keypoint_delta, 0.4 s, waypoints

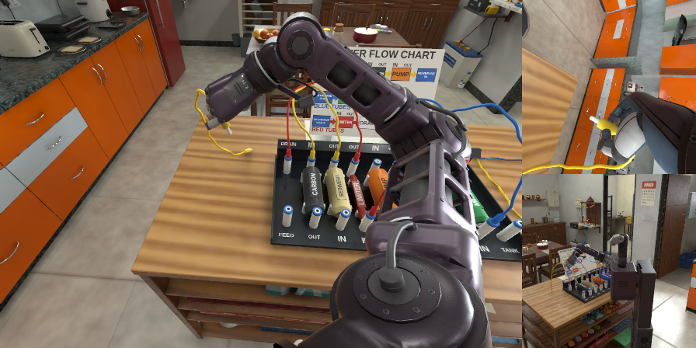R -79 261 399, -40 74 54, -73 10 -68, 3, tips 15 28 90, 15 48 91, 5 38 53, -8 36 47, -18 35 43. Base. Head -41 46. Camera 609, 0 72 70, 100 0 0

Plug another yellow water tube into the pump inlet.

R501470496479464524488469529t503520489i505482487m500499500r500500500l500500500 B500500500 E500500
